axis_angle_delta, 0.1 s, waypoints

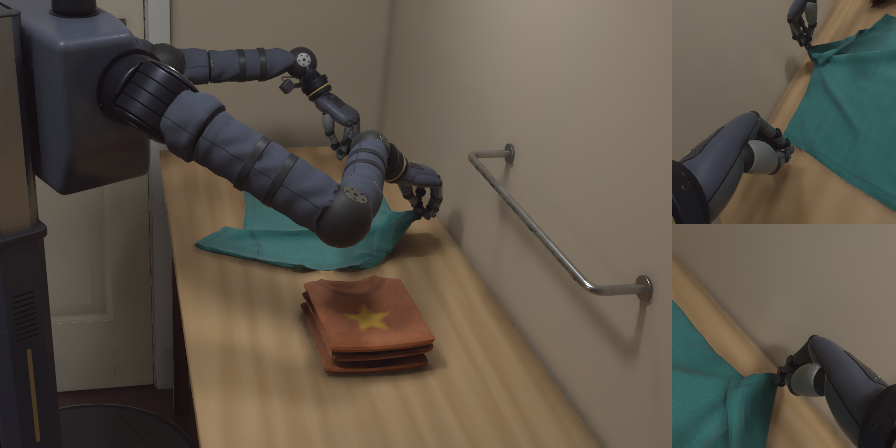R 626 -298 75, 25 -4 -97, 96 -15 25, 0, tips 12 51 122, 21 43 123, 2 53 127, -12 47 121, -28 49 109. L 689 14 73, 3 -8 -100, -37 92 -9, 0, tips 14 -47 123, 22 -52 126, 3 -49 125, -13 -51 122, -27 -53 109. Camera -617 -1355 864, 62 64 -46, 75 -66 7

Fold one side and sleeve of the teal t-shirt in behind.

right position: 0.0 -0.1 0.0; rotation: -0.12 -0.27 -0.96 0.5; thumb: 0.9 3.5 -2.4; index: -0.3 -1.9 -1.2; middle: 0.2 -1.6 -0.9; ring: 0.0 0.0 0.0; little: 0.0 0.1 0.0
left position: 0.1 0.4 0.5; rotation: -0.99 -0.15 -0.06 0.5; gripper: 0.0; thumb: 0.0 0.1 0.0; index: 0.0 0.2 0.0; middle: -0.1 -0.1 0.1; ring: 0.0 0.0 0.0; little: 0.0 0.0 0.0
